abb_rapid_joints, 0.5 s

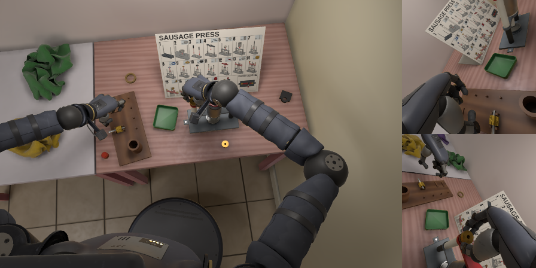R joints 73 34 -88 93 74 -46 4, 561 -43 983, -1 1 -100, 56 83 0, 19, tips 14 30 124, 24 64 125, 6 65 125, -10 43 56, -22 41 51. L joints 65 62 -99 107 43 -33 40, 500 241 892, 0 0 -100, -88 47 0, 21, tips 17 -22 107, 17 -71 108, 7 -44 74, -10 -40 66, -22 -39 59. Torso joints 799. Base. Camera 208 -124 1869, 26 4 -96, 15 -99 0
T_ROB_R: MoveAbsJ [73.1,34.1,-87.6,92.5,74.1,-46.5,4.3], vmax, fine, tool0;
T_ROB_R: g_MoveTo 19.4;
T_ROB_R: Set_thumb [14.0,30.1,124.2];
T_ROB_R: Set_index [24.0,64.2,125.1];
T_ROB_R: Set_middle [5.6,64.9,124.9];
T_ROB_R: Set_ring [-10.1,42.5,56.2];
T_ROB_R: Set_little [-21.8,41.3,51.1];
T_ROB_L: MoveAbsJ [65.2,62.1,-98.7,107.2,42.6,-32.8,40.2], vmax, fine, tool0;
T_ROB_L: g_MoveTo 20.5;
T_ROB_L: Set_thumb [17.1,-21.9,106.8];
T_ROB_L: Set_index [17.2,-71.4,108.2];
T_ROB_L: Set_middle [6.5,-43.6,74.4];
T_ROB_L: Set_ring [-9.8,-40.1,66.1];
T_ROB_L: Set_little [-21.6,-39.5,59.2];
Set_torso [799.1];
Set_base [0.0,0.0,0.0];

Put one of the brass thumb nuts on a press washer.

T_ROB_R: MoveAbsJ [72.9,34.0,-87.7,92.4,74.1,-46.4,4.2], vmax, fine, tool0;
T_ROB_R: g_MoveTo 26.1;
T_ROB_R: Set_thumb [13.1,25.9,124.5];
T_ROB_R: Set_index [24.3,68.1,124.9];
T_ROB_R: Set_middle [5.6,68.5,124.9];
T_ROB_R: Set_ring [-10.5,42.0,56.6];
T_ROB_R: Set_little [-21.1,40.5,51.8];
T_ROB_L: g_MoveTo 20.3;
T_ROB_L: Set_thumb [17.1,-22.0,106.8];
T_ROB_L: Set_middle [6.6,-43.6,73.7];
T_ROB_L: Set_ring [-9.9,-40.1,65.6];
T_ROB_L: Set_little [-21.4,-39.5,59.2];
